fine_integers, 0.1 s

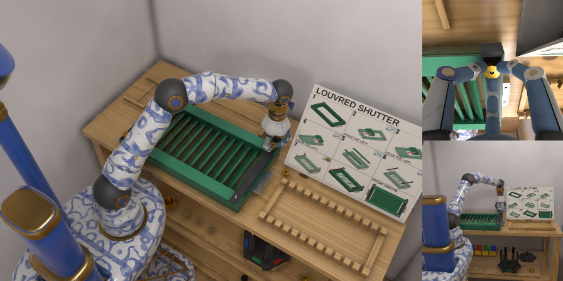R 524 -293 74, 1 0 -100, -55 -84 -1, 18, tips 0 -18 145, 15 7 145, -15 9 146. Base. Camera -328 -629 1220, 51 36 -78, 54 -84 -3
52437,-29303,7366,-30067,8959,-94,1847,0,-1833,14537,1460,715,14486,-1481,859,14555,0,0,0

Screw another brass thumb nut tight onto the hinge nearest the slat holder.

52267,-29425,7491,-27707,14786,-41,334,0,-9,13569,-1011,17,12994,799,-789,12865,-4,6,0
